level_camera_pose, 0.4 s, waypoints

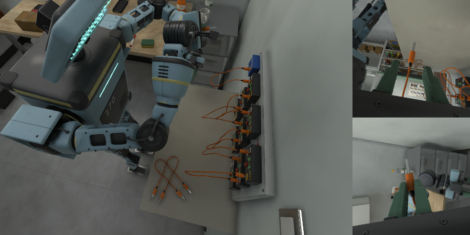R 104 411 606, 46 45 76, 15 81 -56, 12. L 72 733 649, -29 66 -70, 92 0 -38, 41. Base. Camera 896, 0 88 47, 100 0 0
R526603402546545576515581444012 L518683412471566430592500462041 B500500500

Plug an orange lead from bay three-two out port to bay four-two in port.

R526603402546545576515581444000 L513694398471561426592498462041
